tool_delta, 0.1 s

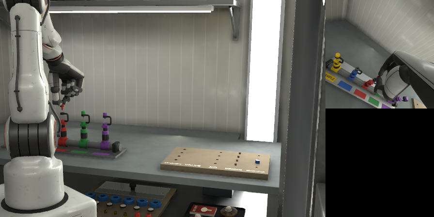R -379 300 1597, 0 100 0, 28 0 96, 0, tips 24 52 155, 26 81 157, 9 63 90, -14 61 80, -31 60 72. Base. Camera 472, 0 19 98, 100 -1 0

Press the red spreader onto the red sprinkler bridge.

R500500505t501506497i501494497m500500500r500500500l501499500 B500500500
